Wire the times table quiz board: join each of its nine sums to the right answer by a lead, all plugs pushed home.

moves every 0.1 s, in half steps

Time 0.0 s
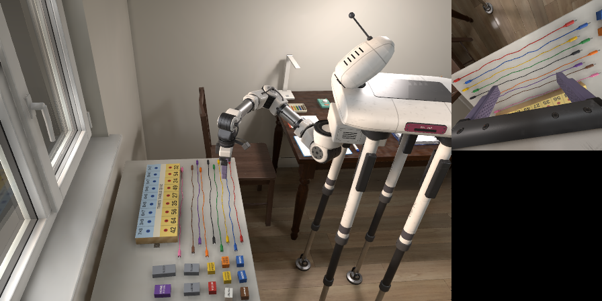C534 R507729551500600499488499401110e555679628

hold
B502497504
B507490513
B514481525
B520473535
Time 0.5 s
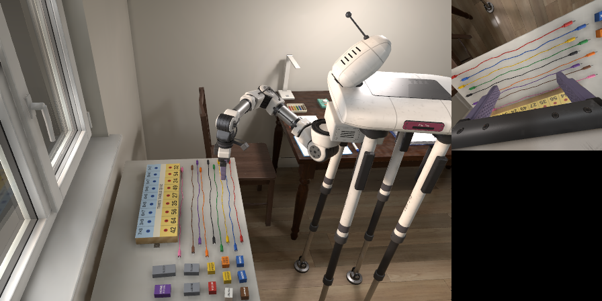C534 R504729548500600499493499400110e551679628

B524467542
B525465545
B524467543
B520472536
B515480526
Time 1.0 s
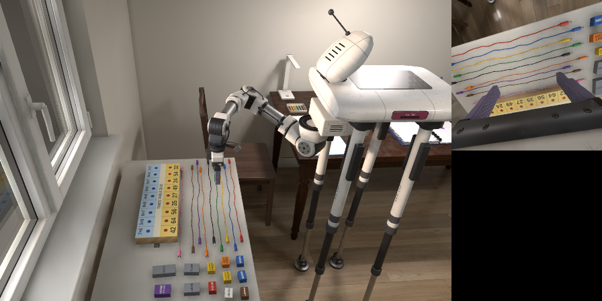C534 R497729541500600499508499400110e531679626

B508489514
hold
hold
hold
hold
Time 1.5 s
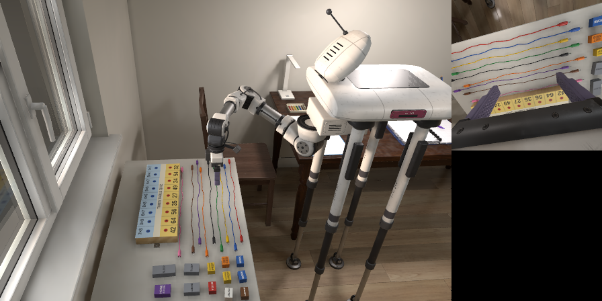C534 R496729540500600499509499400110e528679626

hold
hold
R500498500
R500490500e500490500
R500476500e500474500
R500458500e500460500
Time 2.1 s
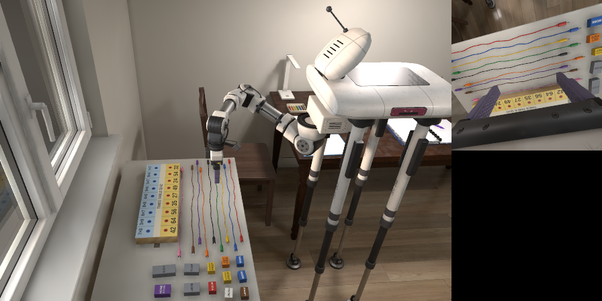C534 R496726541500600499509499400110e528677626

R500448500e500452498
R500446500e500452498
R500452500e500454500
R500454500e500454500
R500456500e500454500
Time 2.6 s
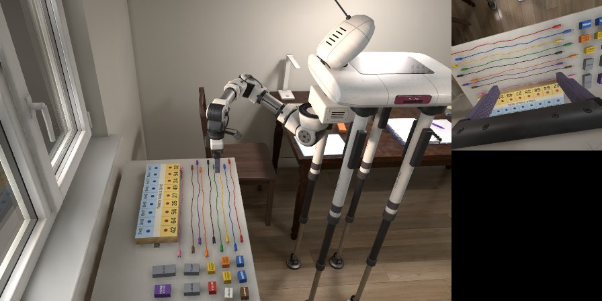C534 R496712541500600499509499400110e528664626

R500456500e500456500
R500464500e500460500
R500478500e498470502
R500494500
hold
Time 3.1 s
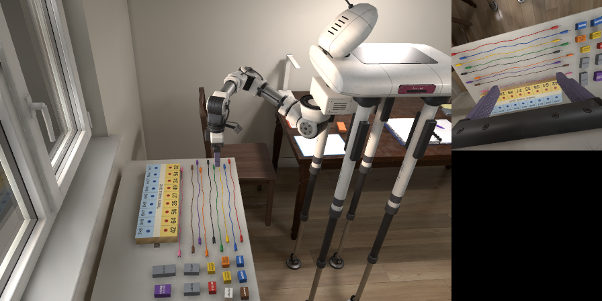C534 R496706541500600499509499400110e528656626

hold
hold
hold
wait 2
R499498496
R499498494498500502500
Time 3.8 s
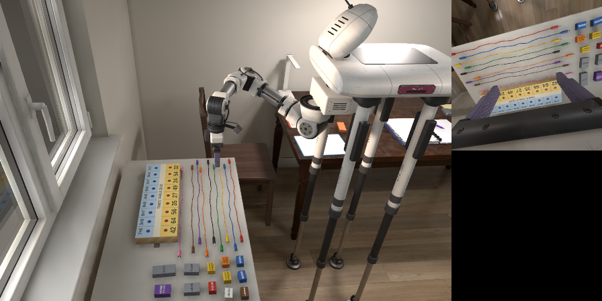C534 R496706540500600499509499400110e527656626

R498498491496500501500e496512499
R496496489496502501500e496516501
R495496487493502503500e493516496
R495494485493502503500e492516498
R496494483491502502500e492518498
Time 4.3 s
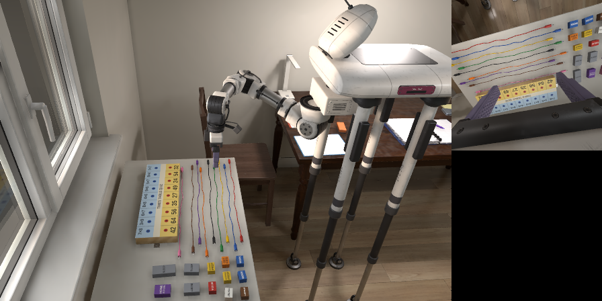C534 R495705537498600494508494400110e526659626

R495494478491502502500e490522498
R495492476489502504500e489526495
R493490476489502504500e489528495
R493490476487504503500e489526493
R492488474487504503500e487532493
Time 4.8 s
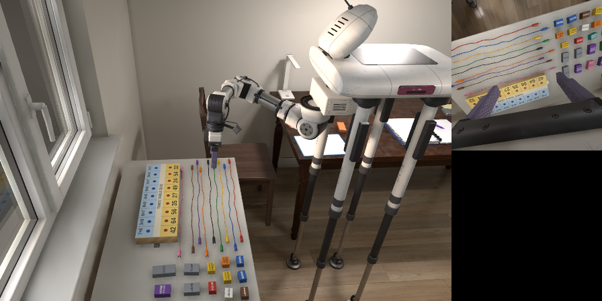C534 R494702530495599484505484401110e523666624

R490486471485506503500e487534493
R490486469483506502500e487540493
R490484471483508502500e487544493
R488484471481508502500e488546491
R486482470479508502500e487544485
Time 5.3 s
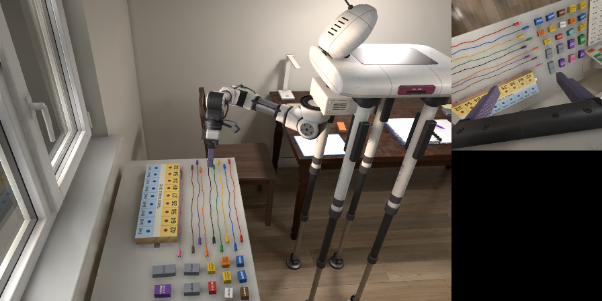C534 R491699523492595469500469405110e520676622

R486482470479510502500e489550487
R486480470478512499500e489552485
R484480472478512499500
R481480475476514497500e492554482
R480482477474516496500e491568475
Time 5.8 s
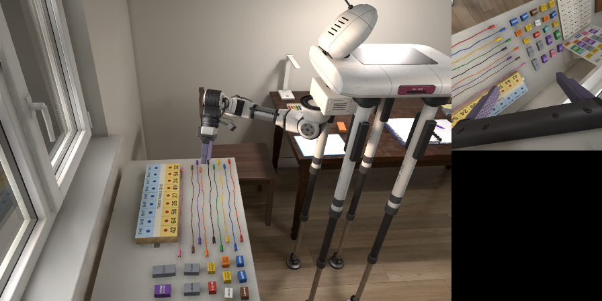C534 R487693516489587451488450414110e517688618

R478484479475518494500e494572474
R473484482475518492500e497562477
R473486484474520490500e500566473
R470490489472522490500e502568472
R469494493472522488500e507570471
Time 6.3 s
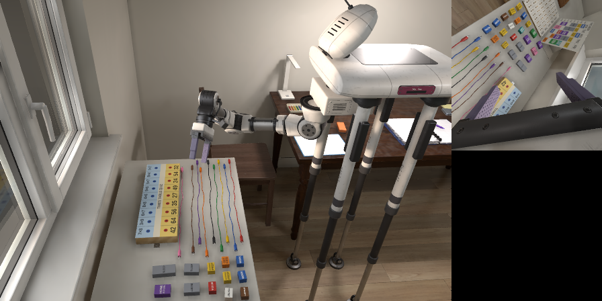C534 R480690512486574434469434432110e517706611

R466498497472524486500e509570469
R463504500473524482500e512570466
R460510503472526479500e516572465
R460516505472526477500e521574462
R462522506471526475500e524574456
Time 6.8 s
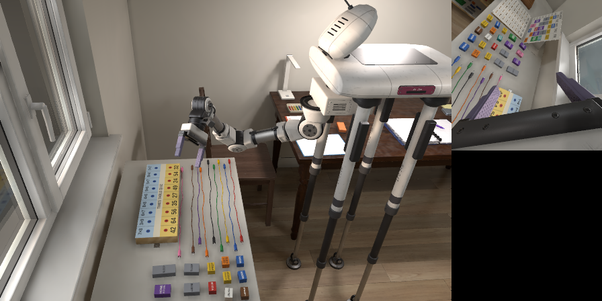C534 R470692512482559421444428459110e520725602

R464524506470522471500e528574449
R471524502466516468500e531570441
R481518492462506469500e530562437
R494506482461496473500e527552434
R505492477460486479500e521538433
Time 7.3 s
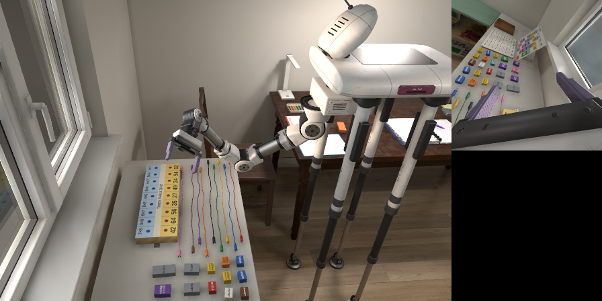C534 R465696510490535407423438485110e527742587

R516478475456478484500e519530433
R519472478452474487500e519524433
R520470482450474487500e521522433
R519474488447476488500e525520436
R517480496445478488500e528522437
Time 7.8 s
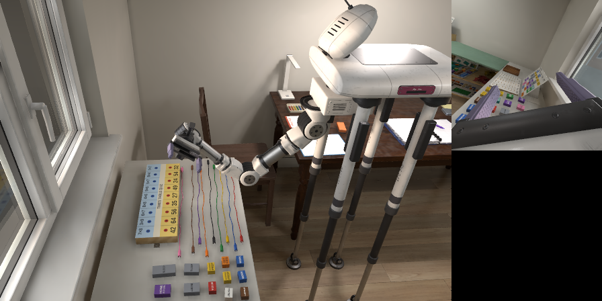C534 R470689506514491401418444494110e533748570

R514488503444478485500e534522438
R512492509443478481500e536520438
R515490514441474472500e538518441
R524478520439462462500e538514439
R533458528439444452500e536506438
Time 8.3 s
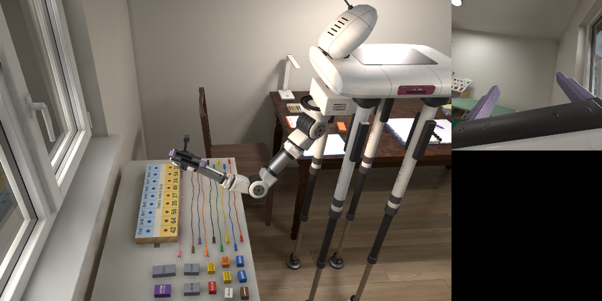C534 R475685510527438427406465495110e542753554

R539440535444424447500e530498441
R539432544451410452500e523492444
R535436547457402462500e518486447
R528444549463398471500e515484450
R522452550467394480500e514482454
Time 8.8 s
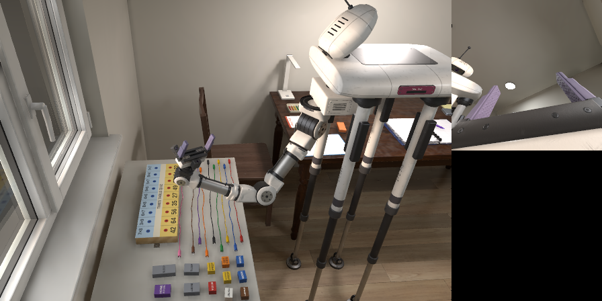C534 R483670521533407485430486430110e549751540

R517462553470392489500e514482454
R509474551467392499500e516482454
R501486549466392507500e518482455
R494498546466392515500e520480455
R487510540462392522500e525478454
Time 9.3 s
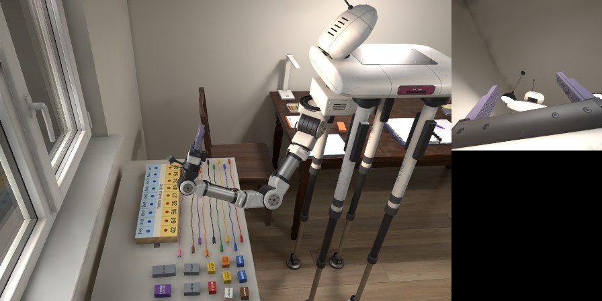C534 R483667534522412542516460410110e553747528

R479520532457392529500e527476453
R469528522447394535500e531470445
R461528508433396536500e542456430
R467502491426416518500e557434410
R487458487443456481500e562416405
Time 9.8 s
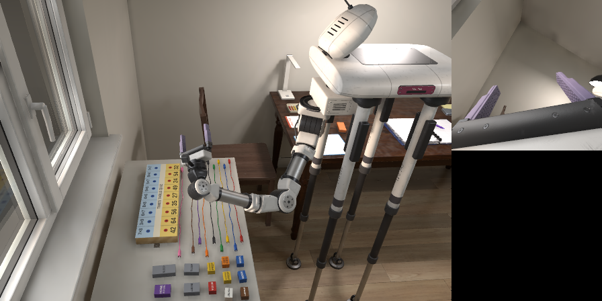C534 R475671536481451585577439482110e563737512

R504430499473492447500e557414418
R513424515497512432500e547420437
R516432522510520426500e541430452
R517442526517520426500e539438462
R516452528521520423500e540438466
